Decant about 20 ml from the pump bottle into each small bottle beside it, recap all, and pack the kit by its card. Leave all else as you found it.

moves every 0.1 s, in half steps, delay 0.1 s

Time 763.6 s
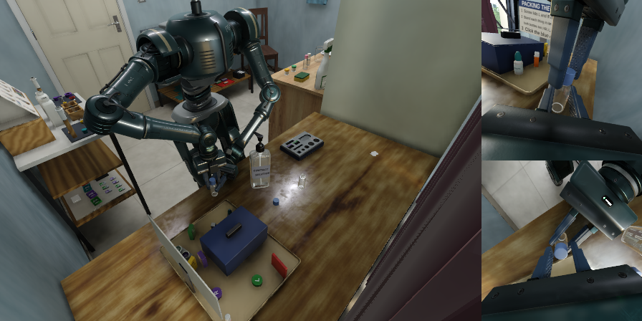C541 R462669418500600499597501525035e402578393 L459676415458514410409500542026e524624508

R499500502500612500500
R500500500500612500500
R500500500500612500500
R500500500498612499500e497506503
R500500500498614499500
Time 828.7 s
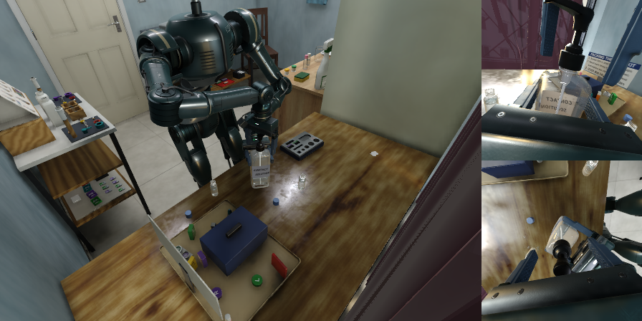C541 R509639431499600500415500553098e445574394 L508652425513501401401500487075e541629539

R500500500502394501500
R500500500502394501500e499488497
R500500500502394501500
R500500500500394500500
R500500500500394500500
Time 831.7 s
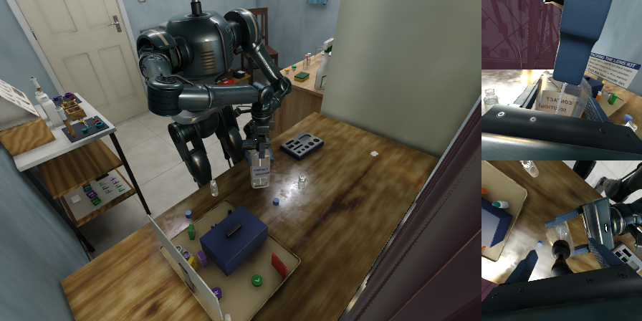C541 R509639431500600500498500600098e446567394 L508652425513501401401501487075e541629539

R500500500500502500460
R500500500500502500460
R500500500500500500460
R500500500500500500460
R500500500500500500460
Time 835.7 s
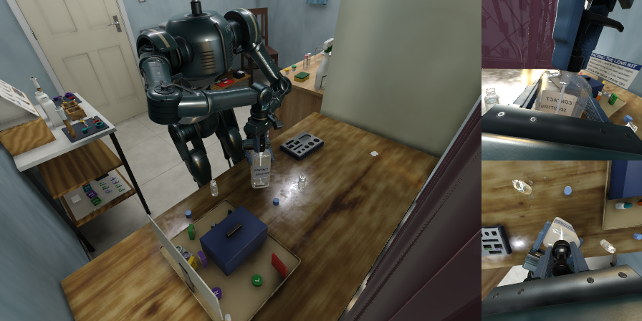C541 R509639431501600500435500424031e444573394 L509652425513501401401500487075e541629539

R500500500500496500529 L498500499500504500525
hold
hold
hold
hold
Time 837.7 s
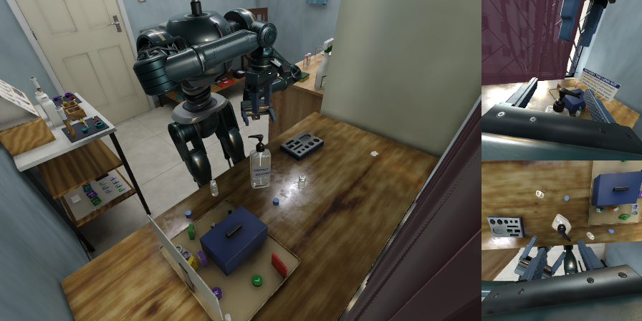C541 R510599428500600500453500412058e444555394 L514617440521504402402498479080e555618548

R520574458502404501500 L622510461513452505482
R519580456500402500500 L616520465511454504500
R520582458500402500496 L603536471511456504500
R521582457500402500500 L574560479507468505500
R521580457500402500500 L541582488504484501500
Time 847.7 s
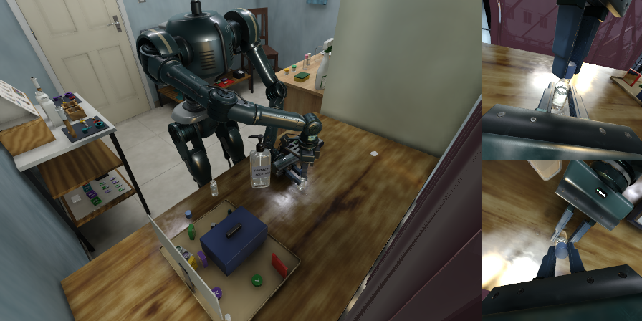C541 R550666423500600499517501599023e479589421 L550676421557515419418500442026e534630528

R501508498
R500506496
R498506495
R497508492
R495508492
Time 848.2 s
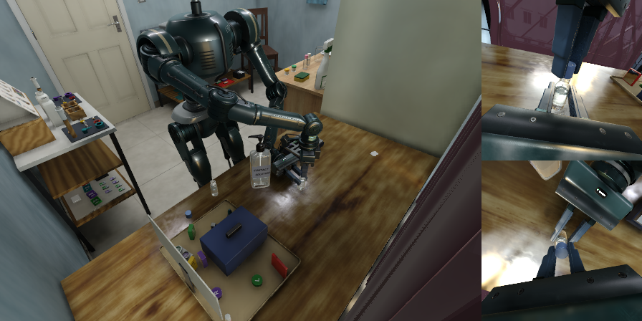C541 R550666423500600500517500599023e478589421 L550676421557515419418500442026e534630528

R494506493
R491506495
R499502497
R502504501
hold
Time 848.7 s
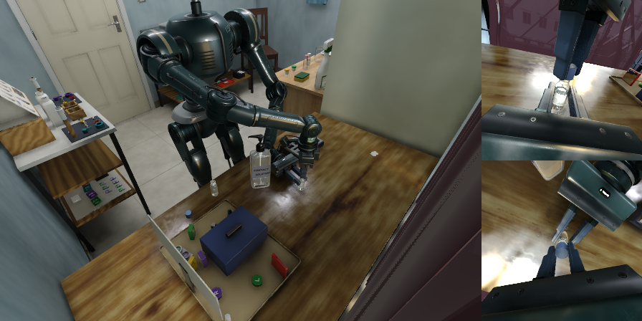C541 R550667423500600500517500599023e478589420 L550676421557514419418500442026e534630528

R500506500
R501506498
R500506500
R500506500
R500506500
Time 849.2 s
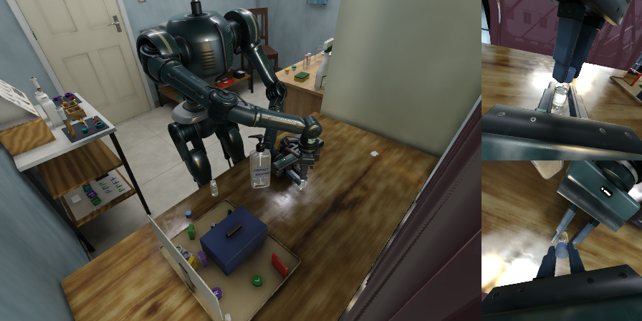C541 R550668423500600500517500599023e478590421 L550676421557514419418500442026e534630528

R500506500
R499508497500500500500
hold
R498510499502500501500
R500508500
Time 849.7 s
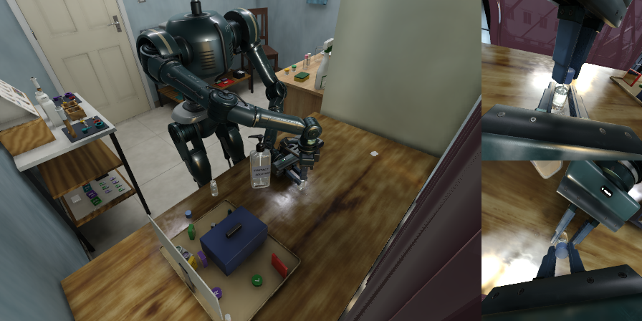C541 R550669423501600501517498599023e478590421 L550676421557514419418500442026e534630528

hold
R499506502
hold
R500500500 L500500500500500500500
hold
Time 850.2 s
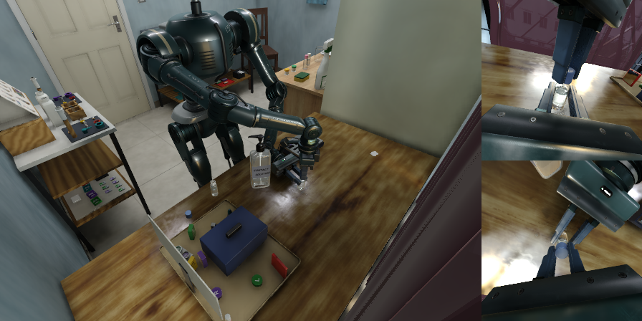C541 R550669423500600501517498599023e478590421 L550676421557514419418500442026e534630528

hold
hold
hold
R500500500500546500500
R500502500500590500500
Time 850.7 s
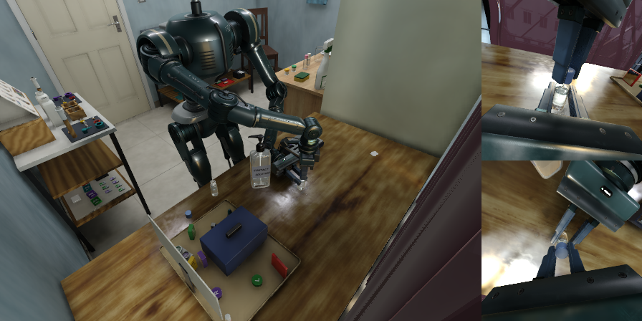C541 R550669423500600502528498596023e478590421 L550676421557514419418500442026e534630528

R500502500500612500500
R500502500500614500500
R500502500500616500500
R500502500500614500500
R500502500500612500500
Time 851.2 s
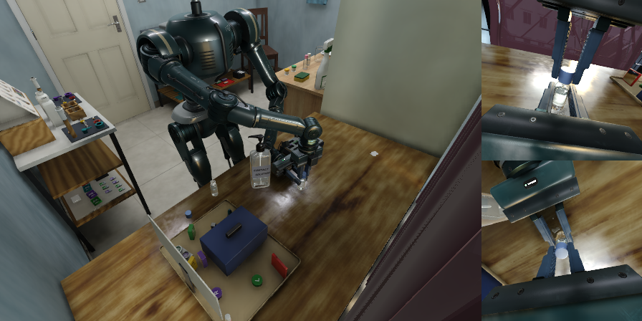C541 R550669423500600501596500527023e478591421 L550676421557514419418500442026e534630528

R502502501500614500500
R502502501500616500500
R500502500500614500500
R500502500498612499500
R500502500498614499500
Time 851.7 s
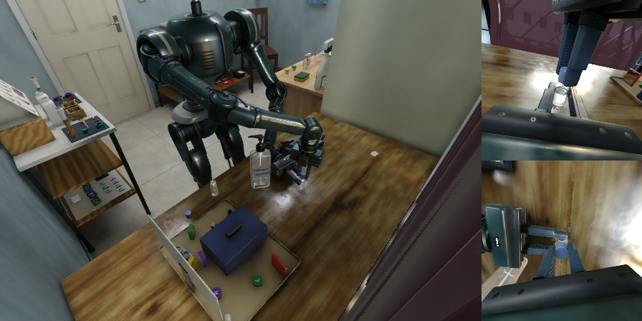C541 R550669423500600502566501425023e478591422 L550676421557514419418500442026e534630528

R500502500500614500500
R501502498500614500500
R501502498498614499500
R500502500497614501500
R500502500497614501500
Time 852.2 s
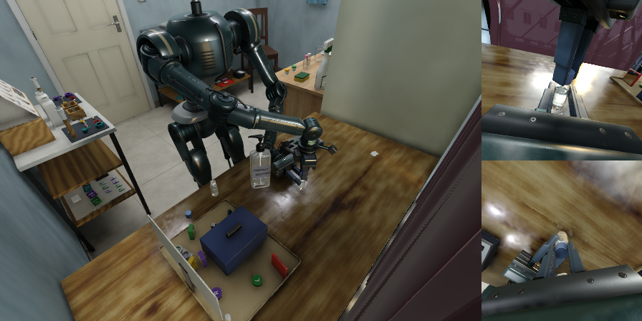C541 R550669423500600502480502402023e478592422 L550676421557514419418500442026e534630528

R502502501498614499500
R500502500498614499500
R501502498499614502500
R501502498499614502500
R500502500497614501500
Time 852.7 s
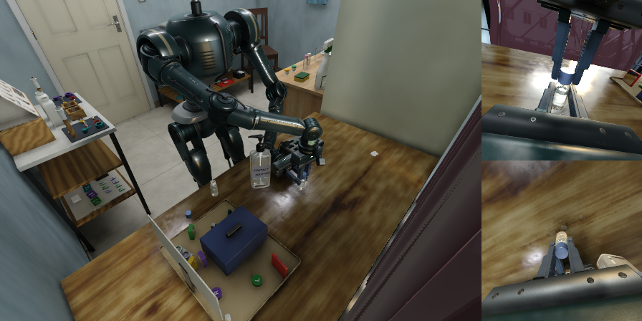C541 R550669423500600503406501466023e478593422 L550676421557514419418499442026e534630528

R500502500497614501500
R500500500497614501500
R500500500500614500500
R500500500500606500500
R500502500499568502500
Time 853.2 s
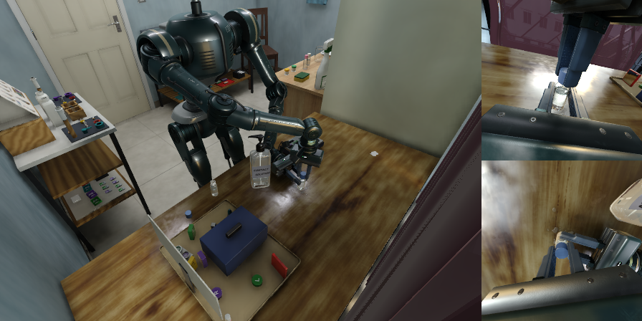C541 R550669423501600502421499561023e477594422 L550676421557514419418500442026e534630528

R500500500499528502500
hold
R500500500
R500500500500508500500
R500500500500546500500
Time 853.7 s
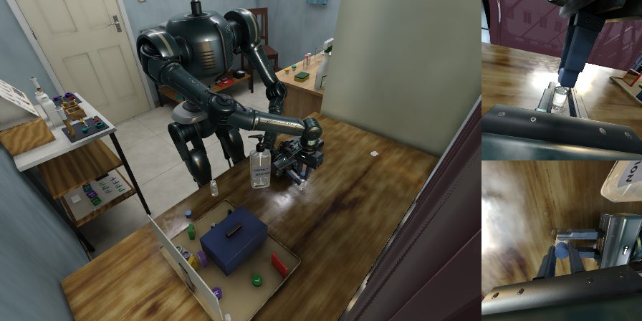C541 R550669423500600502430499572023e477594422 L550676421557514419418499442026e534630528

R500500500500580500512
R500500500499562502500
R500500500499526502500
hold
R500500500500492500500
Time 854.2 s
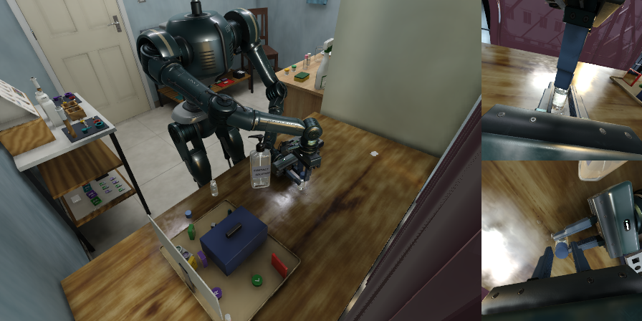C541 R550669422500600502463499593035e478594423 L550676421557514419418500442026e534630528

R500500500501458498500
R502500501501422498500
R500500500500402500500
R500500500500396500500
R500500500500396500500
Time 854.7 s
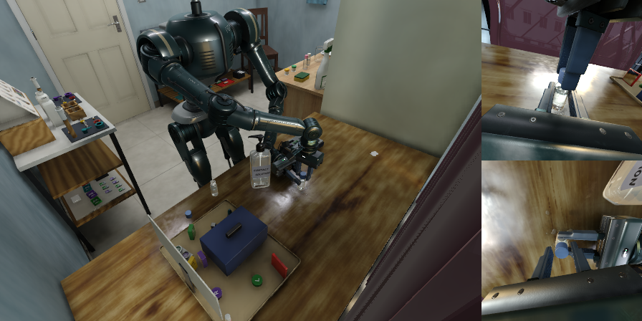C541 R550669423500600502414499552035e478594422 L550676421557514419418500442026e534630528

R500500500500396500500
R500500500501398498500
R500500500501396498500
R500500500500398500500
R500500500500396500500
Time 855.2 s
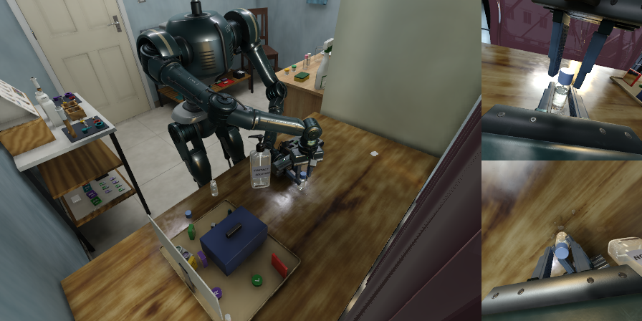C541 R550669423500600502407501462035e478593422 L550676421557514419418500442026e534630528

R500500500500396500500
R500500500500396500500
R500500500500398500500
R500500500501398498500
R500500500501398498500
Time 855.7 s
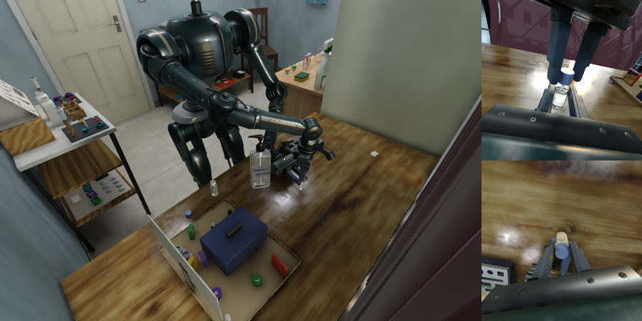C541 R550669423500600502474502403035e478592422 L550676421557514419418500442026e534630528

R500500500500396500500
R500500500500396500500
R500500500500404500500
R501500498500438500500
hold
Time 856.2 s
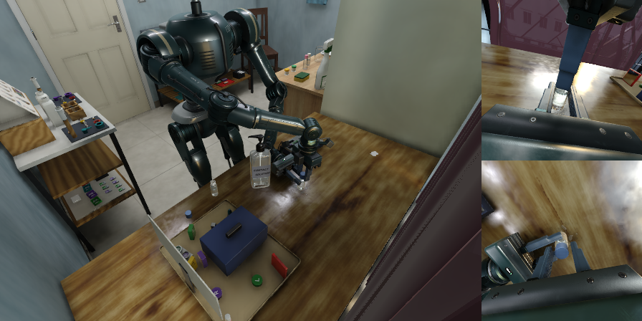C541 R550669423500600501553501415035e478592422 L550676421557514419418500442026e534630528

R500500500
R499500502500500500483
R500500500
hold
hold
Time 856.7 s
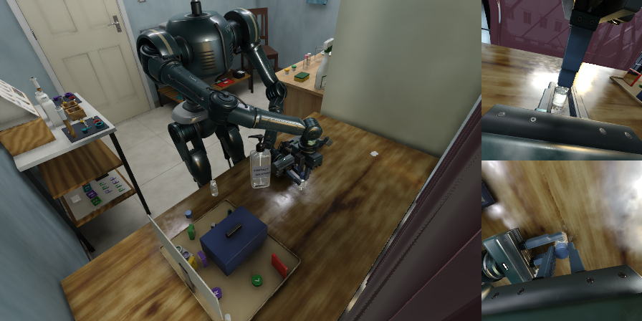C541 R550669423500600501555501416023e478591422 L550676421557514419418500442026e534630528

hold
hold
R500500500500544500500
R500500500500590500500
R500500500500610500500
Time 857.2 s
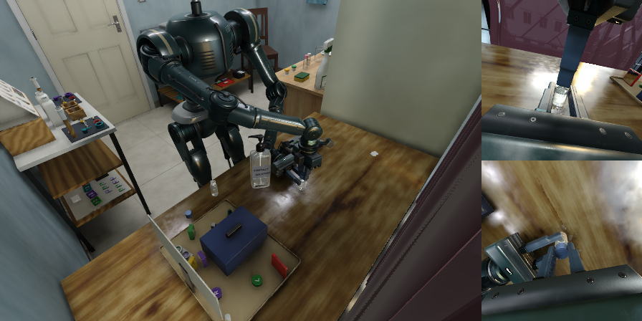C541 R550669423500600501527501404023e478592422 L550676421557514419418500442026e534630528

R500500500500610500500
R500500500500610500500
R500500500500610500500
R500500500500612500500
R500500500500608500500
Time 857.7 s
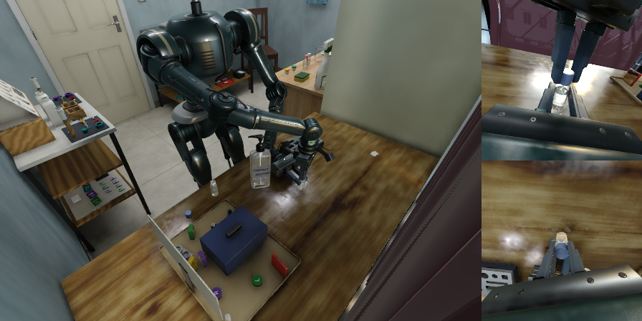C541 R550669423500600502434501425023e478592422 L550676421557514419418500442026e534630528

R500500500500588500500
R500500500500568500500
R502500501500556500500
R502500501498554499500
R502500501498554499500
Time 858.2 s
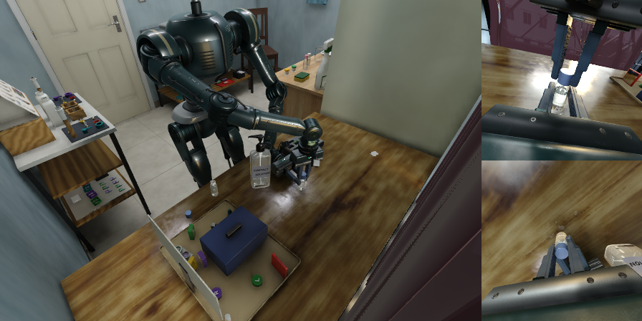C541 R550670423500600502402500479023e478593423 L550676421557514419418500443026e534630528

R500500500500552500500
R500500500501542498500
R500500500500492500500 L500500500500500500500
hold
hold
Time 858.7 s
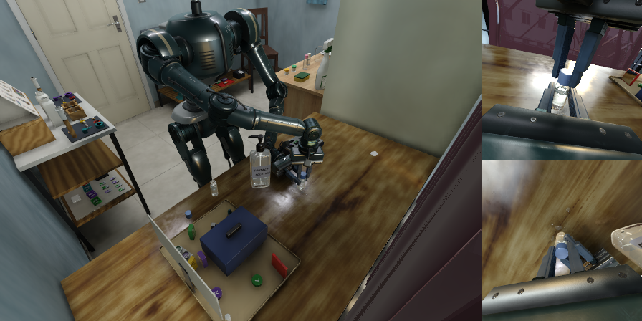C541 R550670423500600502400500494023e478593423 L550676421557514419418500442026e534630528

hold
hold
R500500500500498500511 L500500500500502500520
hold
hold
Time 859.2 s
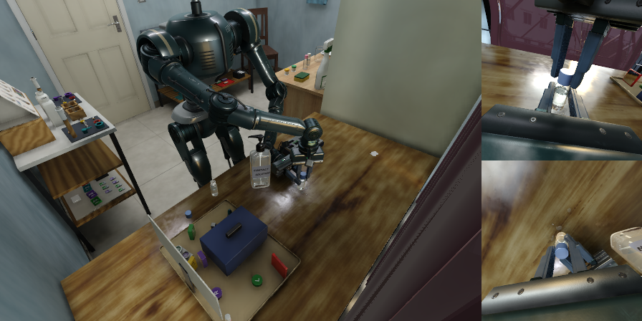C541 R550670422500600502400500494034e478593423 L550676421557514419418500442026e534630528

hold
hold
hold
hold
hold
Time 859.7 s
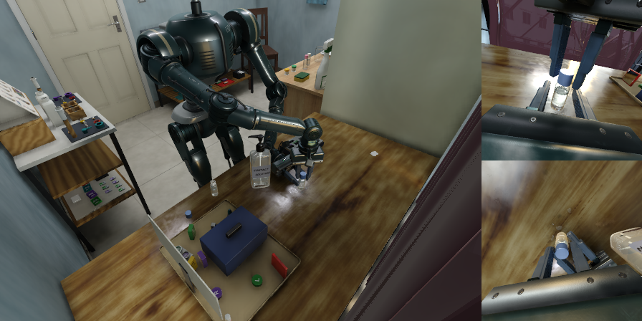C541 R550670423500600502400500493034e478593423 L550676421557514419418500443046e535630528

R500494500 L496498505
R500464500 L480490529
R500428500 L463480559500504500500
R500404500 L451464578500516500500
R499394502 L446452586500530500500
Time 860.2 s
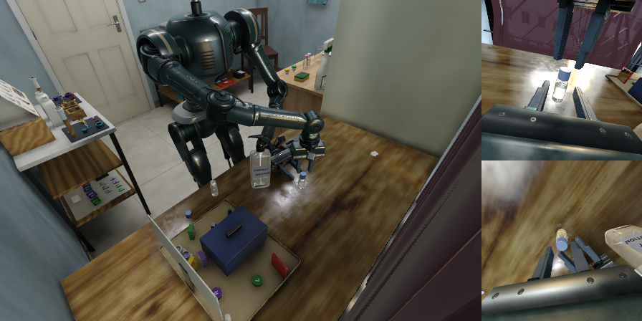C541 R550657423500600502400500493034e476587418 L543672431553514416415500447046e539630539

R494392498 L434450588498540499500
R482402495500494500503 L419456583498546499500e554458589
R444438483500470500500 L395474567500554500500e542462565
R404478472501444503500 L377492552501558498500e526472540
R378506466501432503500 L366508537501560498500e511486515
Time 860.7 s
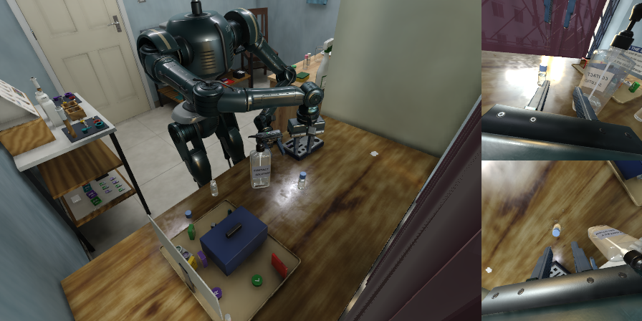C541 R539637420500600501404500474037e466577405 L520663450514514402401500486046e551622560

R374514467502430501503 L362514524498558499503e505496491
R374518467502432501500 L366522502500548500500e490514464
R374518465501432503500 L374524476500534500505e473530442
R374518465501432503500 L387524448500520500500e453540426
R374518467502430501504 L396526430500512500505
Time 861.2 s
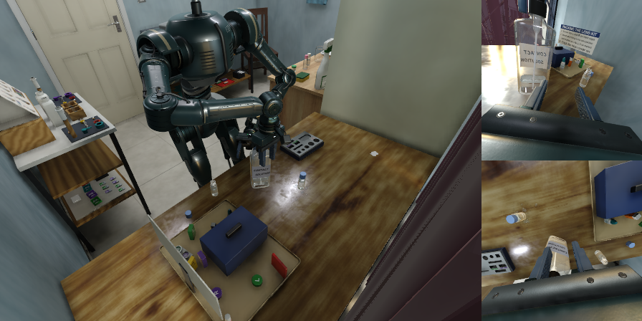C541 R507640410500600500436500423040e435577392 L487668448478514403403500522054e546627550

R375516467502432501500 L406526421500508500500
R375514467502432501500 L410526421500508500503
R378514466502432501500 L420522429500506500500
R378514466500432500503 L436518443502504501500
R376514466500432500500 L463512467502502501500
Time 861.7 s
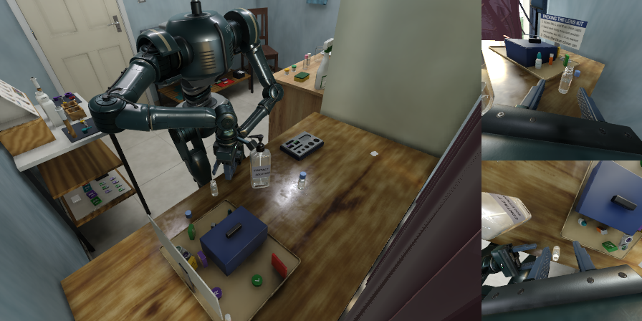C541 R472645401500600500499500400047e402575392 L464674428472513405404499529062e528634531

R377514468502432501500 L487504489
R380516467502432501500
R382522468502432501503
R403542474500446500500
R428566481500462500500
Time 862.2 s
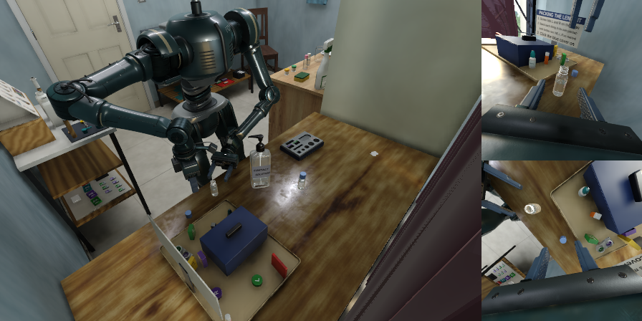C541 R445650393500600500548500412050e375570404 L463674428472514405404500529062e526634529

R463586490500480500500
R486594497
R498590499500498500500
R500578500
R500548500
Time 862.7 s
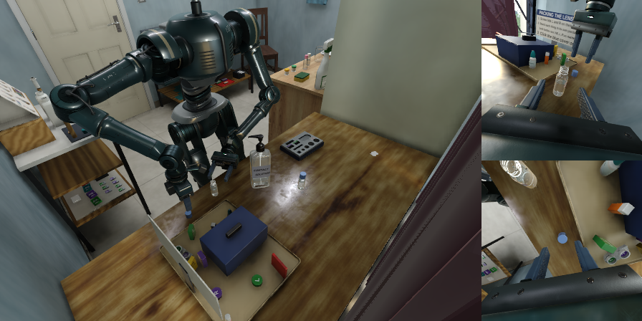C541 R440673392500600500556500417050e379575402 L464674428472514405404500529062e526634529

hold
hold
hold
hold
hold
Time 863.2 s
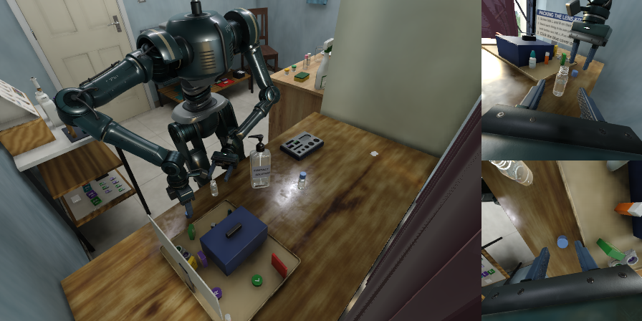C541 R440675392501600500556500417050e380575401 L464674428472514405404500529062e526634529

hold
R503500499
hold
hold
hold
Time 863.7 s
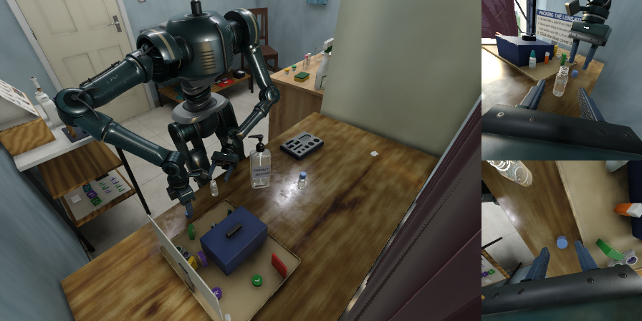C541 R440675392501600500556500417050e380575401 L464674428472514405404500529062e526634529

R498510499499500502500 L497504486
R498522499 L494506472501502498500
R498532499e519508490 L492506465
R498534499 L491506462500500500500e480494462
R501532498 L488506463
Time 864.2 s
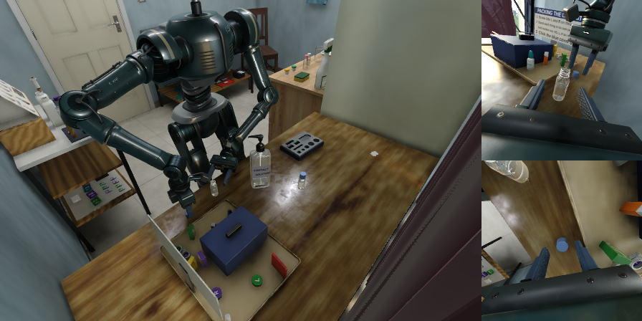C541 R440681391500600500556500417050e383577400 L462676420471514405404500529062e523634523

R500532500 L489506466
R498520499 L493504478
hold
hold
R500500500500500500468 L502500501500500500460
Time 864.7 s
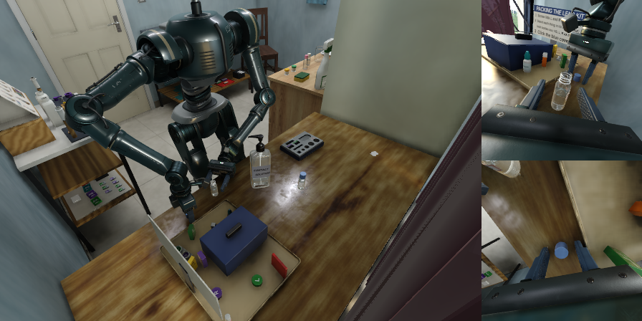C541 R440685391500600500556500417050e385579399 L460676416471514405404500529062e519633519

R500500500 L500500500500500500460
L500500500500500500463
hold
hold
hold
